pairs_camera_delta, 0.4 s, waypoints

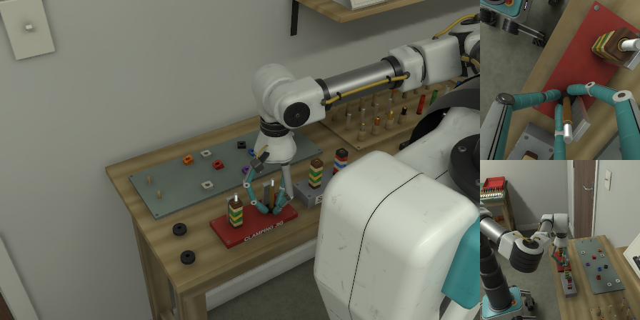R 75 106 1044, 3 81 58, -52 -48 70, 16, tips 0 -5 199, 17 9 199, -16 9 200. Camera 748, -1 -79 -62

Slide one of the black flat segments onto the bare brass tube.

position x=+1 y=-2 z=-3 grip=+7 thumb thumb_x=+0 thumb_y=-5 thumb_z=+0 index index_x=+3 index_y=+2 index_z=+0 middle middle_x=-3 middle_y=+2 middle_z=+0
